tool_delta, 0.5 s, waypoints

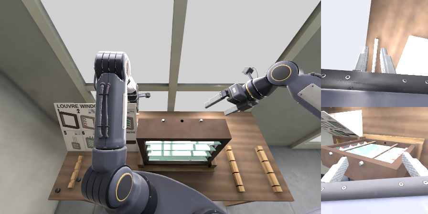R 226 439 340, -54 84 11, 84 53 10, 110. L -160 744 575, -1 98 18, 8 18 -98, 23. Base. Camera 819, 0 78 62, 100 0 0

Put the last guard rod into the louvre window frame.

R500500500 L501505561499500500500 B500500500
